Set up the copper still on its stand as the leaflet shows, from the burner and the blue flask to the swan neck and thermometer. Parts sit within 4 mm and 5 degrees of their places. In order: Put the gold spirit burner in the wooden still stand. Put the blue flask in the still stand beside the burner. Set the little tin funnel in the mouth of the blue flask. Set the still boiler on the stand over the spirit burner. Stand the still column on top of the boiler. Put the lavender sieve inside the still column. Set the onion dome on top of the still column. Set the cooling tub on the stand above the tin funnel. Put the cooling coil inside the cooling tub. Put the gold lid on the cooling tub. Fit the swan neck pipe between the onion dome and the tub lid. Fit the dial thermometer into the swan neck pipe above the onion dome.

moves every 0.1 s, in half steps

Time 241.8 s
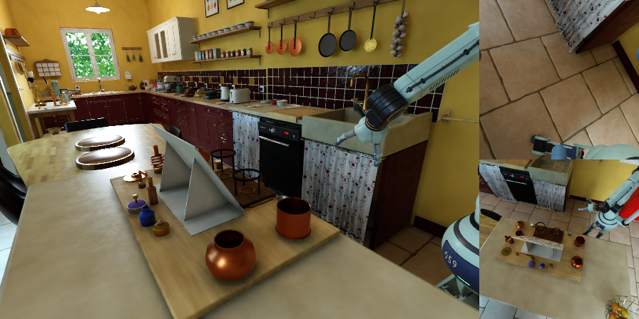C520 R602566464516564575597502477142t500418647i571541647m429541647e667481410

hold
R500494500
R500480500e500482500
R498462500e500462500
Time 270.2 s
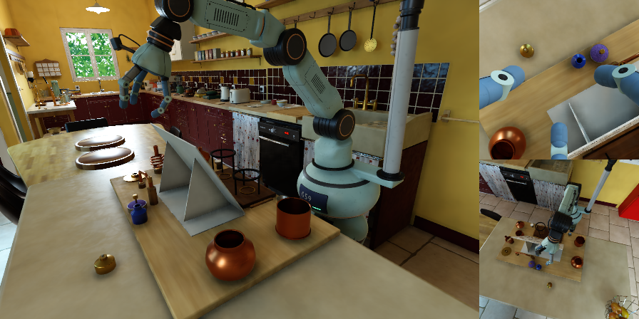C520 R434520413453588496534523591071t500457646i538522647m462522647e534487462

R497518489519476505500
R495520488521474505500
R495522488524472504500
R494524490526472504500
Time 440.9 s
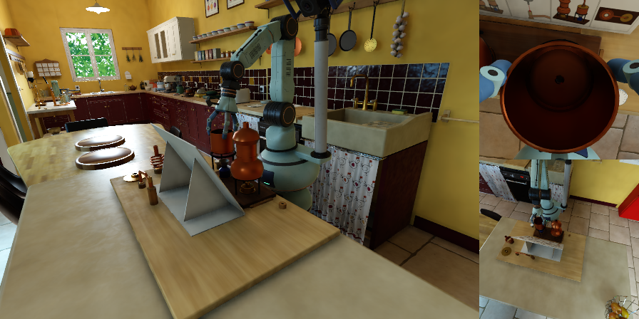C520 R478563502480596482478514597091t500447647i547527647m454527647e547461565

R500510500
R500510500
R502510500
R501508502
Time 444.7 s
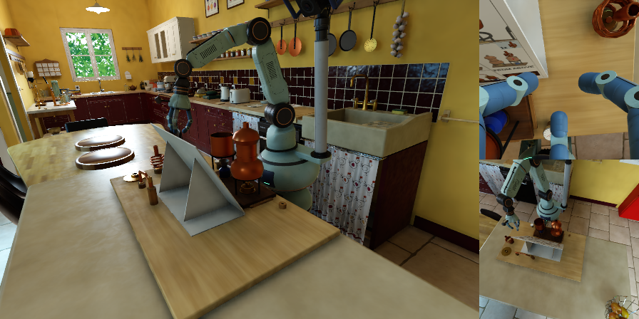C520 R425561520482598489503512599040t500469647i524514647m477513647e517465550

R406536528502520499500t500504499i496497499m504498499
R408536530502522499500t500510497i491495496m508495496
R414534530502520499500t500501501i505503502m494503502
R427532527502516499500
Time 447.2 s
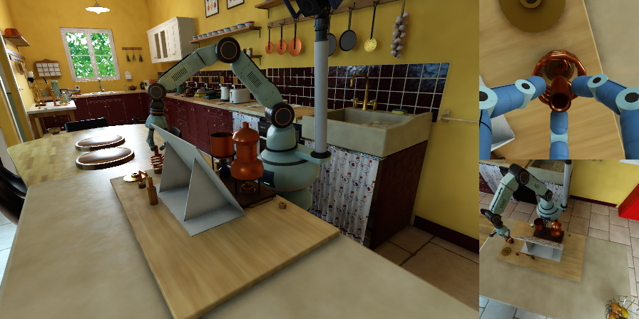C520 R397583530483598496525508596028t500478646i518511647m480511647e485482546

Ri495497500
Rt500505500i495497500m505497500
Rt500505500i495497500m505497500
Rt500505500i495497499m505497500
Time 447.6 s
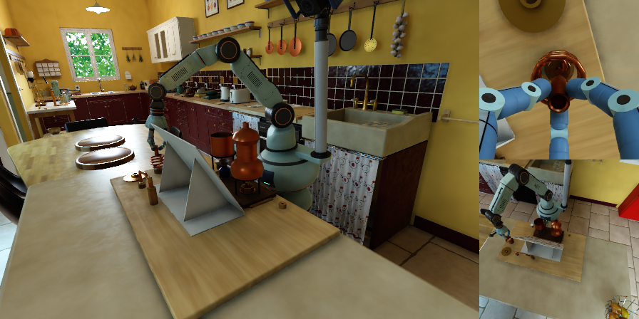C520 R397583530483598496525508596017t500483647i514508648m485509647e485482546

Rt500500501i499499499m502499500
Rt500504498i492496496m506496497
Rt500509495i486492492m512493492
Rt500513492i482490489m517491489
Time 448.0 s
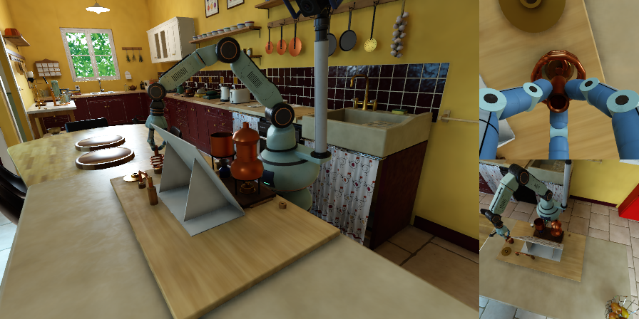C520 R397583530483599496525508596014t500484646i512507647m487507646e485482546

R500494500t500511495i485492492m514493492
R500482500t500508496i488493493m511495494
R500472500
R502466500
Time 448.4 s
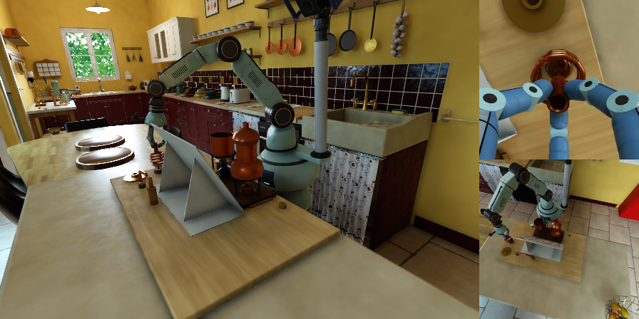C520 R397579530483598496525508596014t500484646i512507647m487508646e486481547

R500466500m511494494
R500466500t500509496m512494494
R500474500t500510495i486492492m513493493
Rt500511495i485491491m515492492
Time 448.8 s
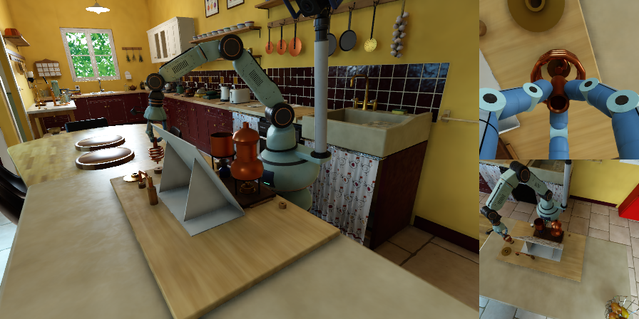C520 R398572530483598496525508596014t500484646i512507647m486507646e489480547

Rt500512494i484490490m516492491
hold
hold
R515486500
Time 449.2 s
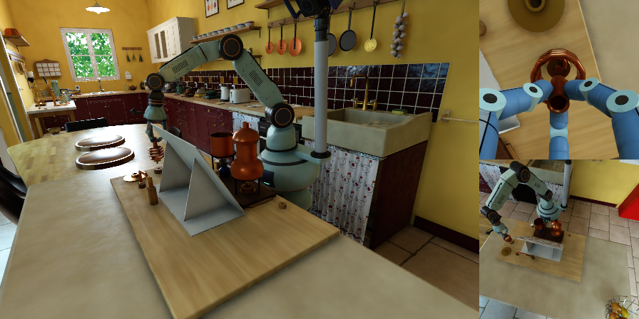C520 R398573530483599496526508596013t500485646i512507646m487507646e489480547

R531474500
R552464499
R566460498
R579456499
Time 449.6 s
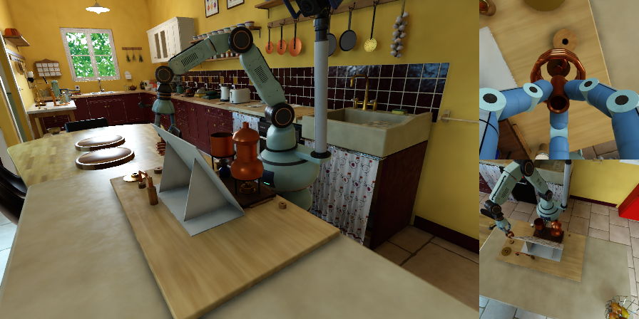C520 R410565530483598496526509596013t500485646i512507646m487507646e499473548

R585452499
R586448493500498498500
R584442484
R580438479501500496500
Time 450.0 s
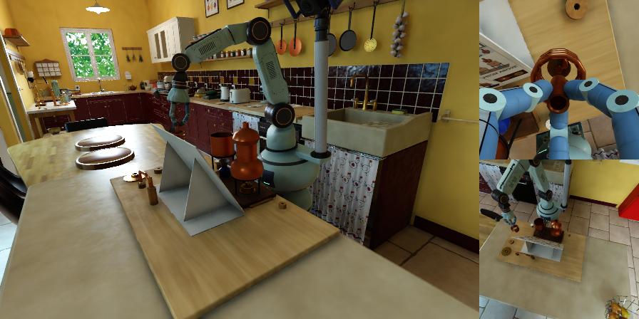C520 R428553528483598496525508597013t500485646i512507646m487507646e517465551

R575436473499500496500
R568432466
R564428460500498498500
R562428458
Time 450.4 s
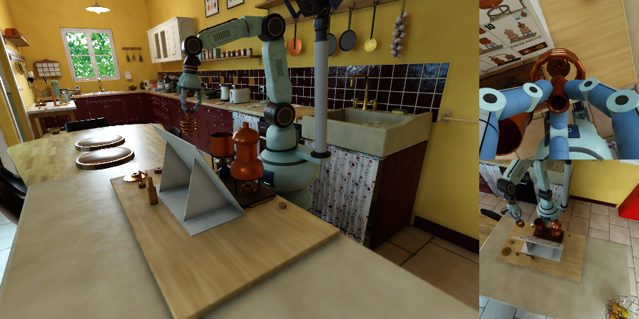C520 R443538520484599496524508597013t500485646i512507646m487507646e532462554

R561432456501498496500
R566438453
R572448452
R582470455
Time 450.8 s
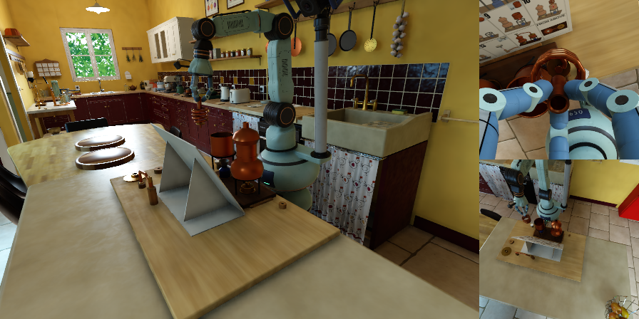C520 R458526510485599496524507597013t500485646i512507646m487507646e541461558

R587490458
R584508463499498498500
R576522470499498496500
R552536480
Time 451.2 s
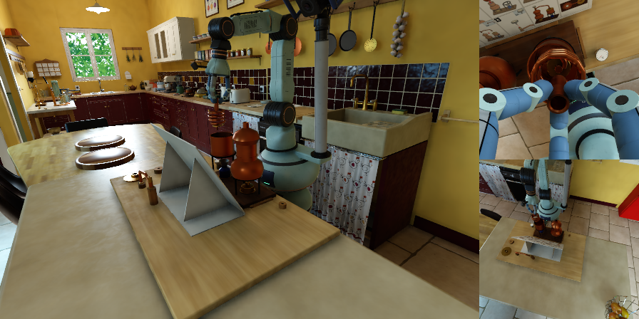C520 R475529503486599496523507597013t500485646i512507646m487507646e547461565

R528546488
R510552494
R502556499
R500556500
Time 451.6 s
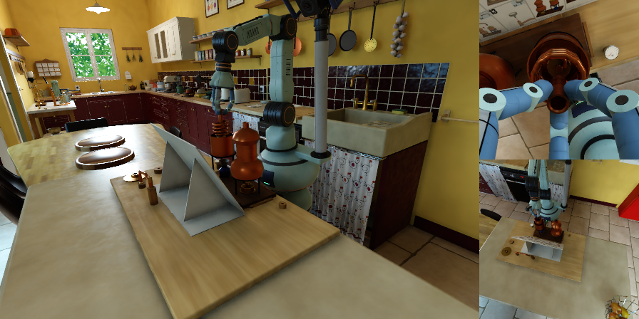C520 R477541502486599496523507597013t500485646i512507646m487507646e546461565

R500554500
R500546500
R500534500
R502518500
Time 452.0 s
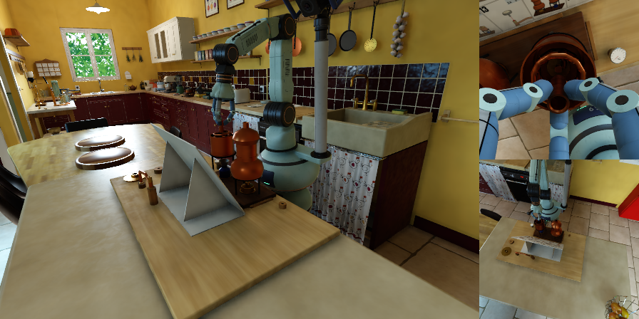C520 R477550502487599496523507597013t500485646i512507646m487507646e544461563

hold
hold
hold
R498508500
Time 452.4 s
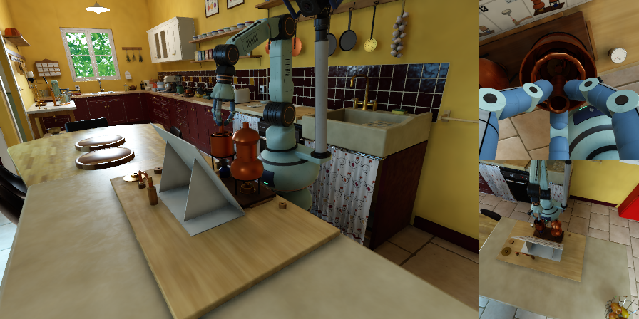C520 R477550502486599496523507597013t500485646i512507646m487507646e544461563

R498516500500500498500
R500518500
R500514500
R500514500
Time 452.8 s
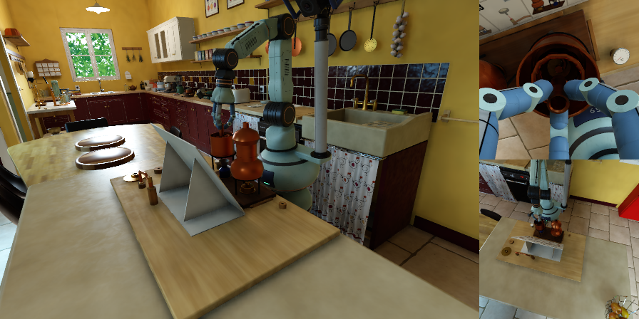C520 R477554502487599496523507597013t500485646i512507646m487507646e543461562

R500514500
R500514500
R500512500
R500508500
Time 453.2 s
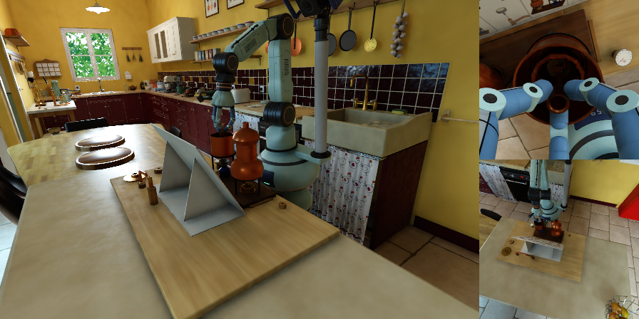C520 R477557501487599496523507597013t500485646i512507646m487507646e542461561

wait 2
Rt500506497i492495496m508496496
Rt500501500i499500500m501500500
Rt500498500i502501500m498501500
Rt500496500i503502500m496502500
Rt500491500i509505500m493504500
Rt500491500i509505499m493504500
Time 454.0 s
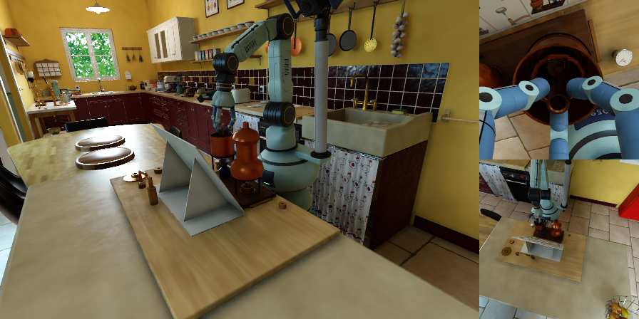C520 R477557502487599496523507597022t500480646i516509647m483509646e542461561

Rt500495500i506504500
Rt500499500
hold
hold
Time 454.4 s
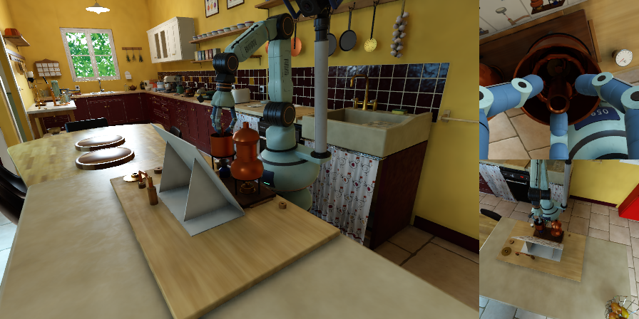C520 R477557502487599496523507597034t500475646i522513647m478512646e542461561

R500480500
R500460500
R500442500
R495440503t500493500i505503500m494503500
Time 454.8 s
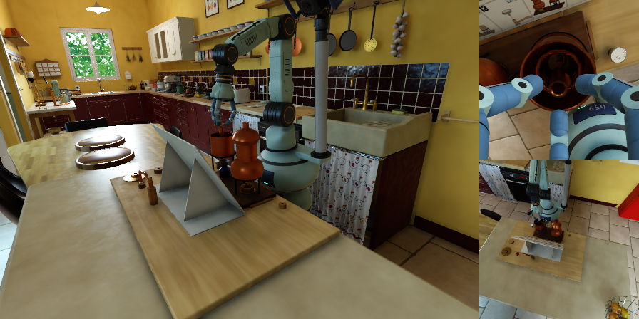C520 R477548502487599496523507597035t500475646i522513647m478512646e544461563

R467462514i506503500m494504500
R435494527
R415520534502500499500
R410532537
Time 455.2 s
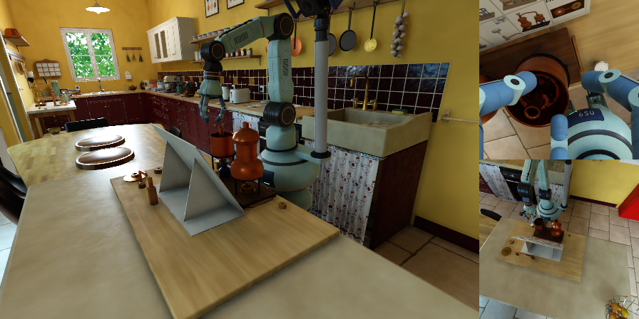C520 R463547508488599496523506597048t500468646i528516647m472516646e541461559

R410536539502502499500
R412538540
R410542537502500500500
R409544535502500500500
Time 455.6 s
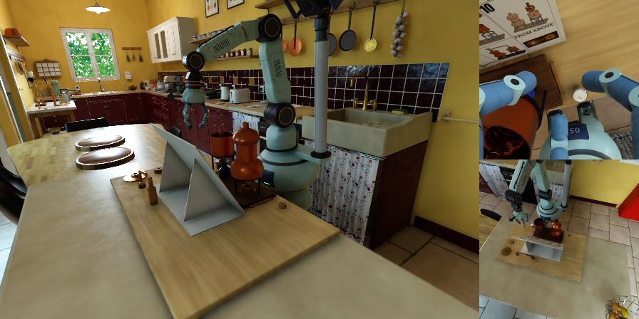C520 R444556516490599497524505597048t500468646i528516647m472516646e527463551

R409546533502500499500
R410550529
R412552523502500500500
R411556517502502500500
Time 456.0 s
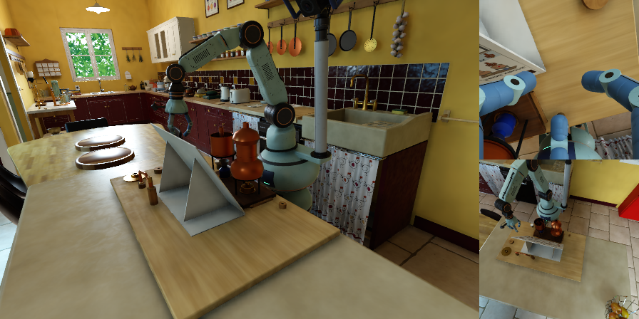C520 R425567522492600499524503597048t500468646i528516647m472516646e509468547

R415560510
R413564501500500500500
R415560493500500498500
R413558484
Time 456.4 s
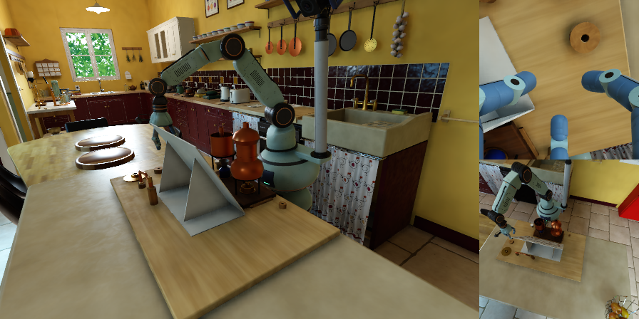C520 R406580522494600499525502597048t500468646i528516647m472516646e490480543

R410558479500500500500
R413554478
R413552476500500500500
R416550475
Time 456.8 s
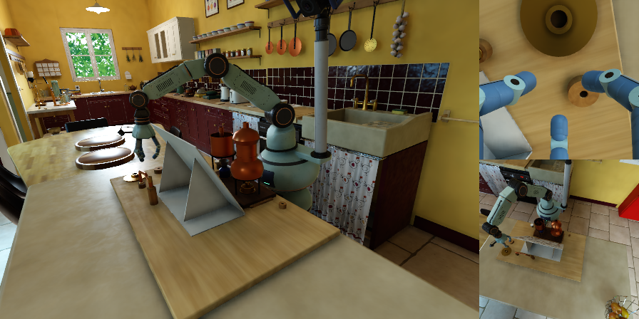C520 R387591518495600499525502597048t500468646i528516647m472516646e472497539

R428544476
R441538479498500501500
R458532485
R471526491
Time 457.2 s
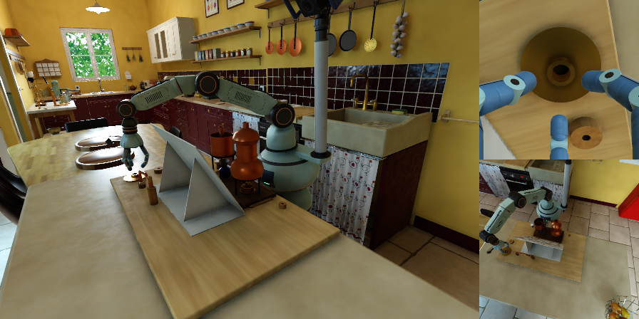C520 R376599514495600499525503597048t500468646i528516647m472516646e462515537

R484514496500500500500
hold
hold
hold
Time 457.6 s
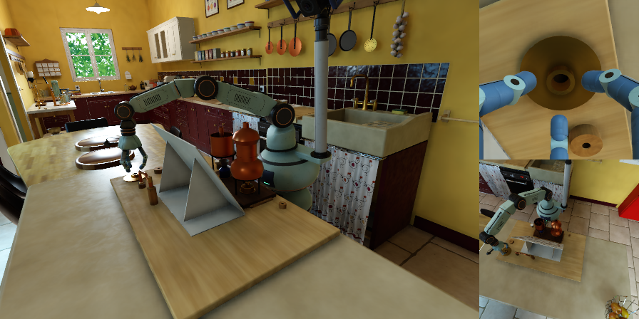C520 R375600514495600499525502597048t500468646i528516647m472516646e460519536

R500516500
R500532502
R501538502
R500530502
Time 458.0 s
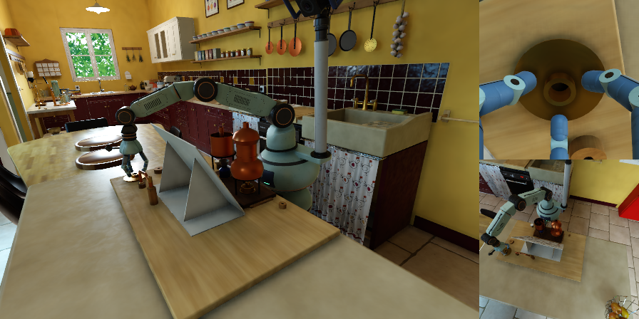C520 R375606514495600499525502597048t500468646i528516647m472516646e459520536

R500516500
hold
R500500500
Rt500504500i495498500m504498500
hold
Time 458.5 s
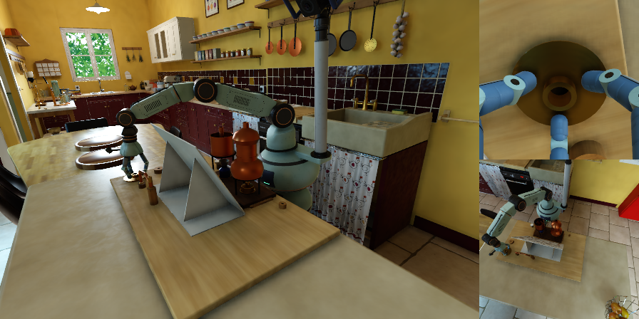C520 R375608514495600499525502597047t500469646i527516647m473516646e459521536

Rt500504500i495498500m504498500
Rt500504500i496497500m504498500
Rt500504500i496497500m504498500
Rt500504500i496497500m504498500
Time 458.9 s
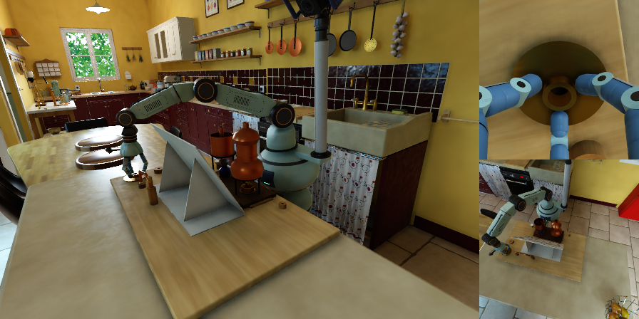C520 R375608514495600499525502597035t500474646i522512647m478513646e459521536

Rt500504500i495497500m504497500
Rt500504500i495497500m504497500
Rt500504500i500500499m504497500
Rt500501499i497498498m502499499
Rt500505498i492495496m506496497
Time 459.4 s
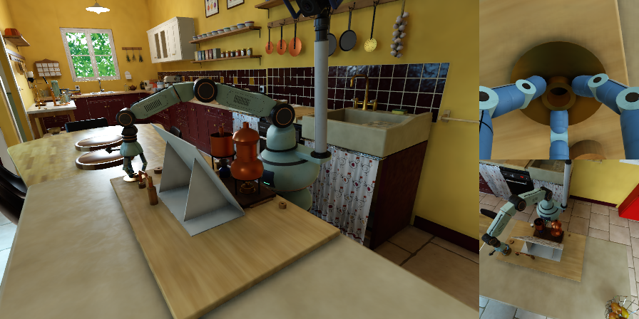C520 R375608514495600499525502597028t500477646i519511647m481511647e459521536

Rt500506497i489494495m508495495
R500498500i490495496m508496496
R500490500
R500478500
